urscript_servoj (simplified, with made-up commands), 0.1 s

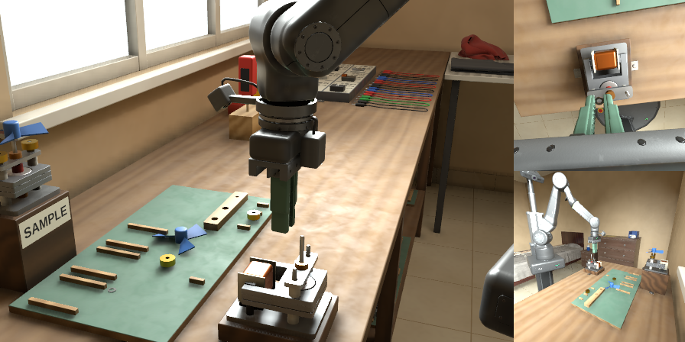R joints -54 32 99 0 49 37, 363 308 169, 0 0 -100, 30 -95 0, 11. Torso joints 491. Base. Camera -18 809 466, 61 -72 -35, -76 -65 0
servoj([-0.9446, 0.5518, 1.7236, -0.0024, 0.8611, 0.6412])
rq_move(230)
set_torso([0.491])
set_base([0.000, 0.000, 0.0000])

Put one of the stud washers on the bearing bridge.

servoj([-1.0006, 0.5733, 1.7707, -0.0027, 0.7973, 0.6586])
rq_move(233)
